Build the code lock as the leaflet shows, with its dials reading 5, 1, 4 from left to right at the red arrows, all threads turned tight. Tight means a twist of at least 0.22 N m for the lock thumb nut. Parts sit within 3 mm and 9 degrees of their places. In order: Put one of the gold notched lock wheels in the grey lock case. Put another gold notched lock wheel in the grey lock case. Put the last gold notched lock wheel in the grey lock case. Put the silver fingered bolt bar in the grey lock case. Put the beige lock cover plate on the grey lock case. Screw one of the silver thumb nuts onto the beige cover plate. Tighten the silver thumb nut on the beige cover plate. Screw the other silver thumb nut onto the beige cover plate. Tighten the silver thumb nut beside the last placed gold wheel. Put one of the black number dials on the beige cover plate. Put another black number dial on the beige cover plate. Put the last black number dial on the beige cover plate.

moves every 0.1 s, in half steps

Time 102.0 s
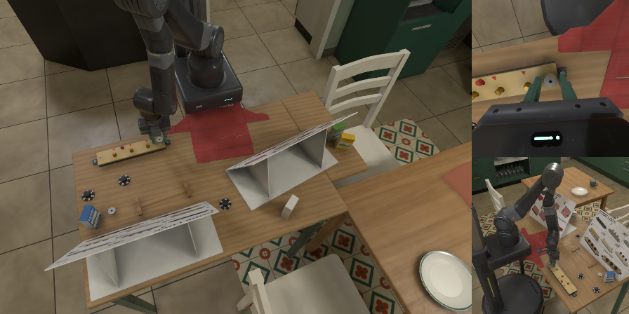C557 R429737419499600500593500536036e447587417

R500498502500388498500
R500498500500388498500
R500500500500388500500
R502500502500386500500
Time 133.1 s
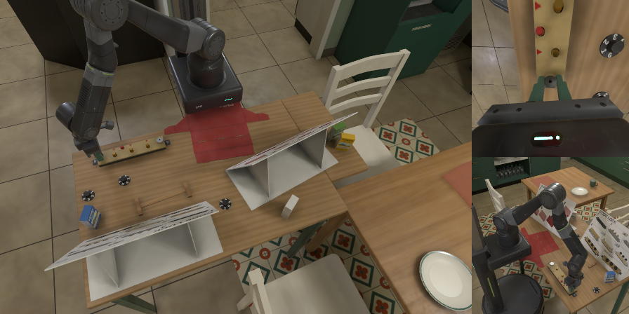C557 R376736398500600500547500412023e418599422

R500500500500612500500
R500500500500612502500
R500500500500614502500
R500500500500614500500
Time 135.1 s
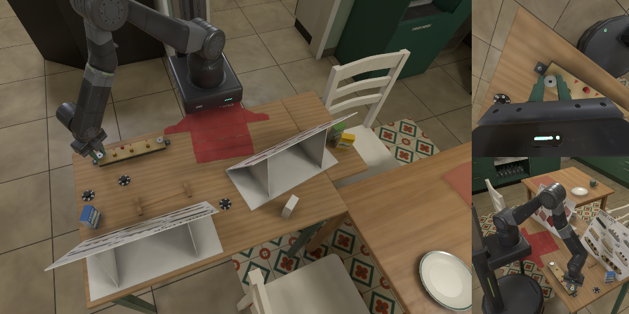C557 R376736398500600500560499580023e418599422

R498500500500614502500
R498500500500614502500
R498500500500614502500
R498500500500614502500
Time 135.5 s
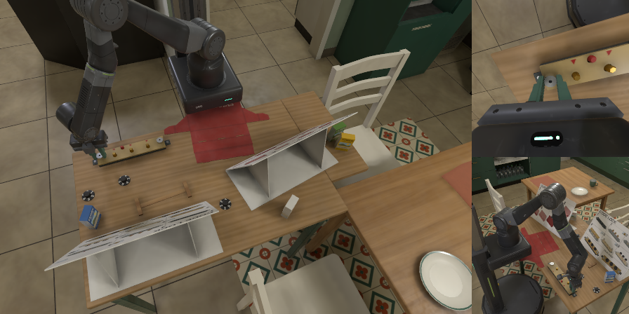C557 R376737398500600500600500509023e418599422

R498500500500614502500
R498500500500606502500
R498500500500566502500
R498500500500526502500
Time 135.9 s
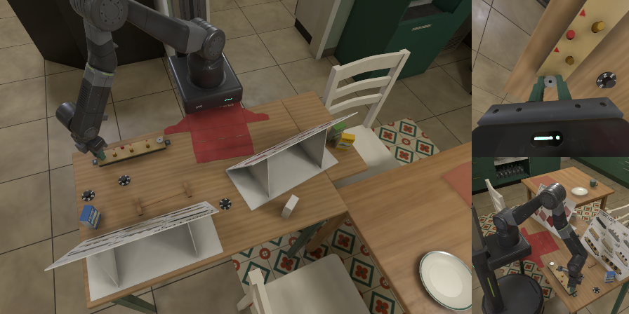C557 R376737398501600500587500451023e418599422

hold
hold
R498500500500500502513
hold
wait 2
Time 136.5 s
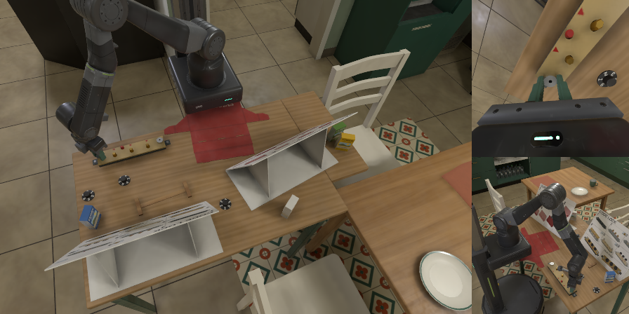C557 R375737398500600500587500450035e418599422

hold
R503498504
R505498503500492500500
R502498502500452500500
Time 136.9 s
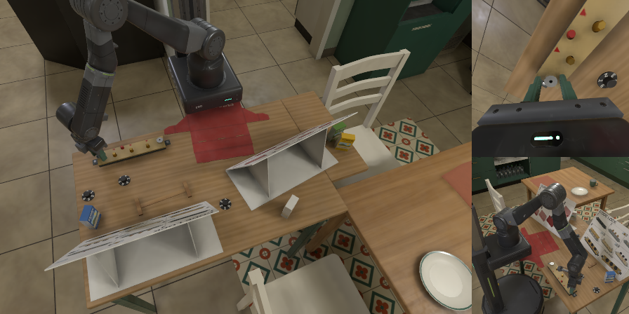C557 R375737398500600500590500455036e418599422

R500498500500410500500
R500498500500390500500
R502498502500388500500
R502498502500388500500
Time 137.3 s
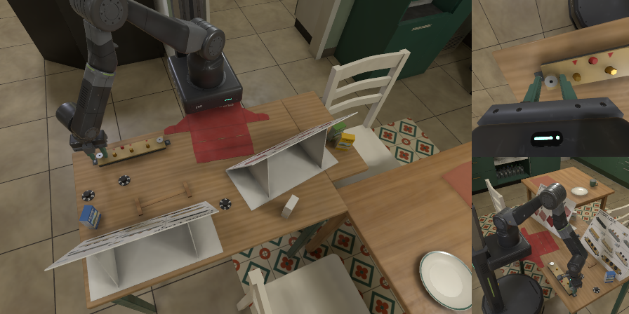C557 R375737398500600500597500523036e418599422

R502498502500388500500
R500500502500386500500
R500500502500386500500
R500498502500388500500
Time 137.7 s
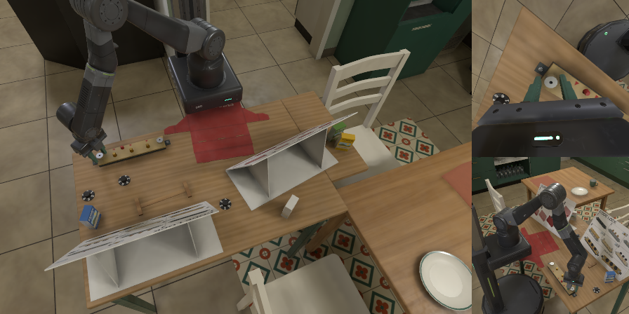C557 R375737398500600500548500588036e418599422

R502498502500388500500
R502498502500386500500
R502500500500386500500
R500498500502388500500
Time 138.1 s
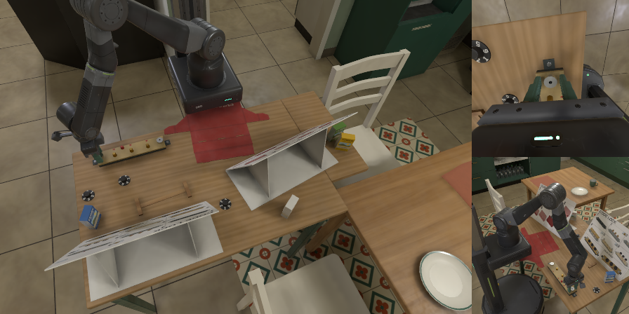C557 R375737398500600500457500590036e418599422

R500498502502388500500
R502498502500388500500
R502500502500386500500
R502500502500386500500
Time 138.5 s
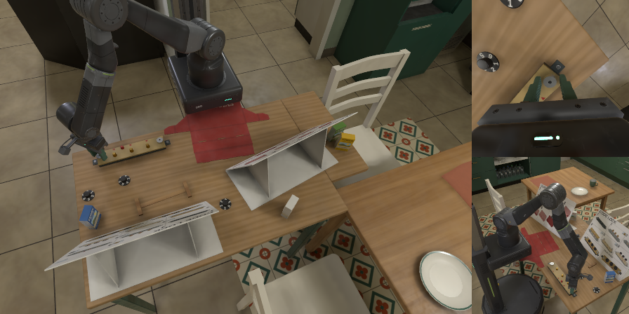C557 R375737398500600500404500529036e418599422

R500498502500388500500
R500498502500388500500
R500498500500386500500
R502500500500386500500
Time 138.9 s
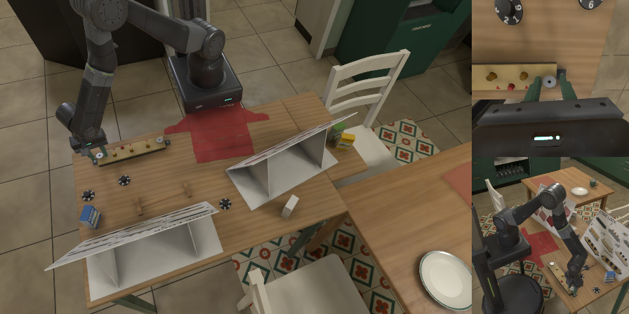C557 R375737398500600500415500448036e418599422

R502498502500388500500
R502498502500388500500
R500498502500386500500
R500500502500386500500
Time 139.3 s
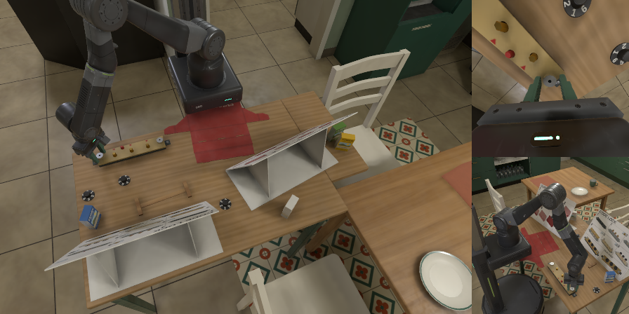C557 R375737398500600500481500402036e418599422

R500500502500396500500
R502498500500434500500
R502498500
R502498502498496500500
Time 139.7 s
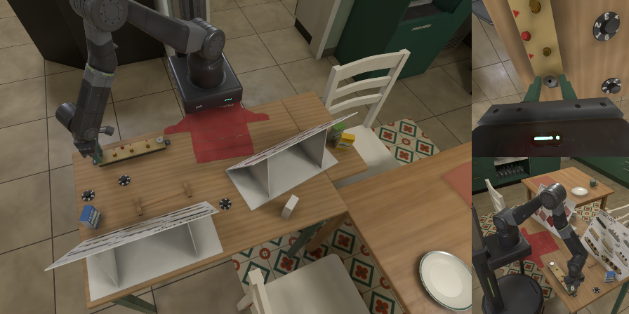C557 R375737398500600501521500402036e418599422

R500498502498500500464
R500498502
hold
hold
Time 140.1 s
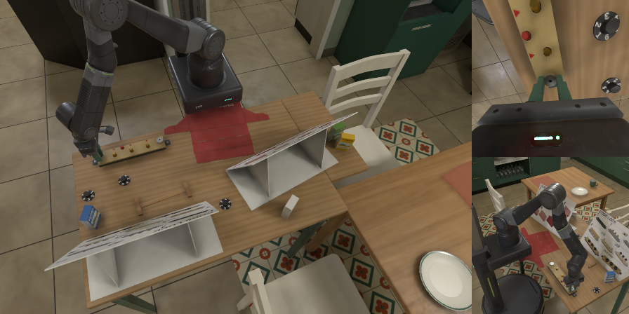C557 R375737398500600500521500402023e418599422

hold
hold
R502500502500508500500
R502500502500546500500
R502500502500588500500
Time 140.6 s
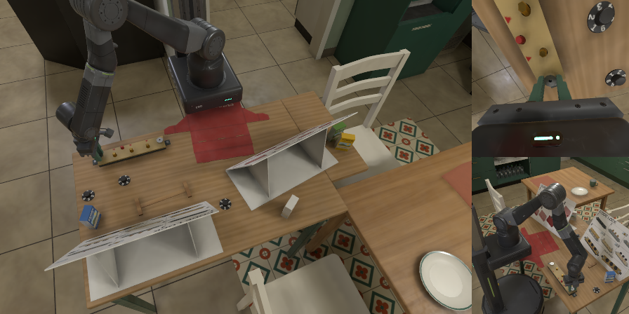C557 R375737398500600500507500400023e418599422

R502500500500610500500
R502500500500612500500
R502500500500612500500
R502500498500614500500
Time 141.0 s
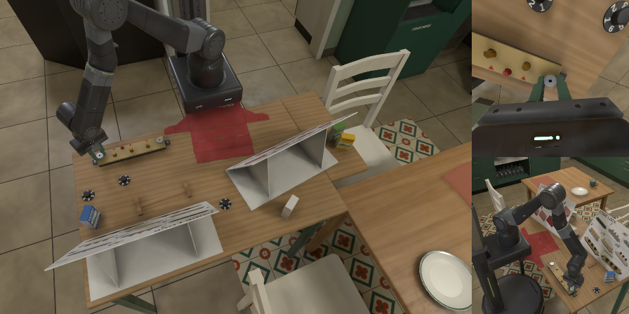C557 R375737398500600500425500434023e418599422

R502500498500614500500
R502498498500612500500
R500498498500612500500
R499498496500614500500
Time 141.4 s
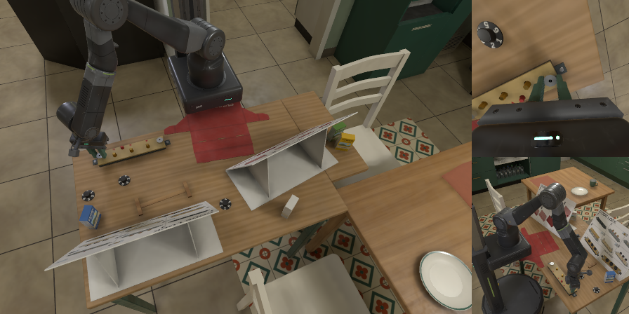C557 R376737398500600500400500501023e418599422

R499498496500614500500
R497498496498614502500
R497498496498614502500
R497498496498612502500
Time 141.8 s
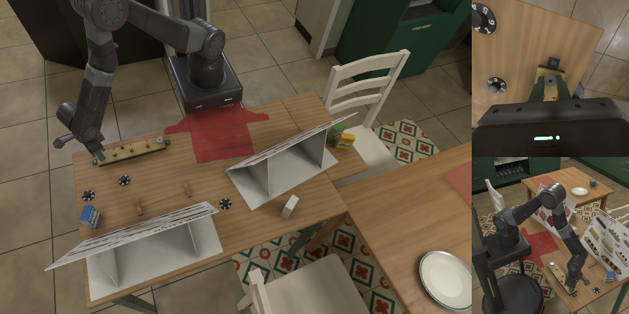C557 R376737398501600501442500582023e418599422

R495498497498612502500
R496498499498614502500
R496498499500614502500
R496498499500612502500
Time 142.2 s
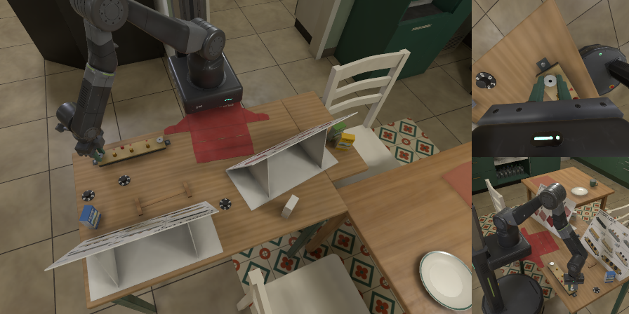C557 R376737398501600500512500599023e418599422

R496498501500612502500
R496498501500614502500
R496498501500614502500
R496498503500614502500
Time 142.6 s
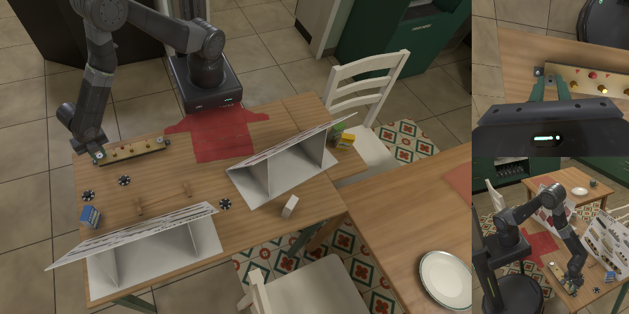C557 R376737398501600500587499549023e418599422

R496498503500612502500
R496498503502612502500
R498498502502614502500
R499498504500606502500
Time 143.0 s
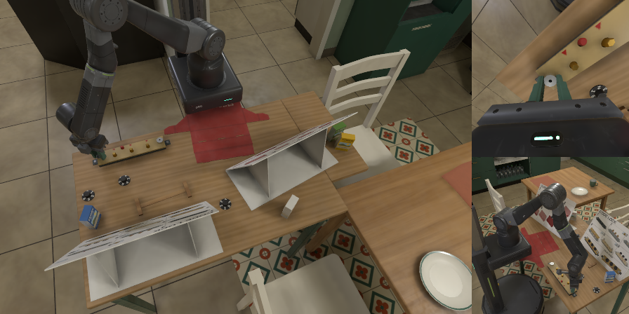C557 R376737398500600500595500468023e418599422

R499498504500566502500
R501498504500524502500
hold
hold
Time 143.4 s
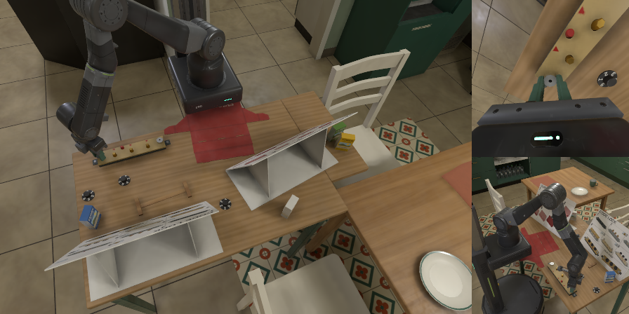C557 R375737398500600500587500450023e418599422

R501498504500500500513
hold
hold
hold
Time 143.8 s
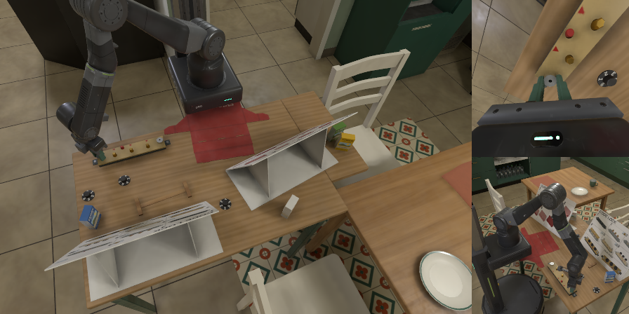C557 R375737398500600500587500450031e418599422

hold
hold
R500498500502492500500
R500498500500454500500
